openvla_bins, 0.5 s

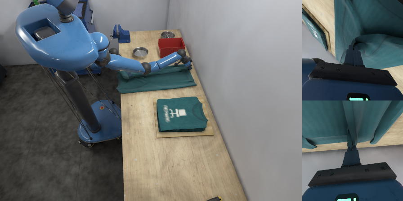R 355 -296 1539, 50 36 79, -30 -78 55, 2. L -177 -216 1435, 55 75 36, -24 -27 93, 4. Base. Camera 1991, 3 -58 -81

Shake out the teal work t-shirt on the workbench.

128 136 133 127 132 133 8 130 155 139 111 122 136 14 128 128 128
